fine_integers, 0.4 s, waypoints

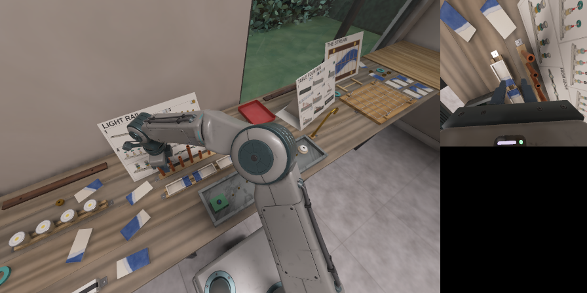R -75 590 154, 1 -1 -100, 33 94 -1, 32. Base. Head 60 54. Camera -40 213 717, 29 51 -81, 87 -50 0
-7529,58980,15388,5260,30884,-152,3235,0,0,0,10513,9489

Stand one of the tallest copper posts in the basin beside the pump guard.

-10966,64491,16728,134,31340,-75,2936,1,1,1,10506,9490
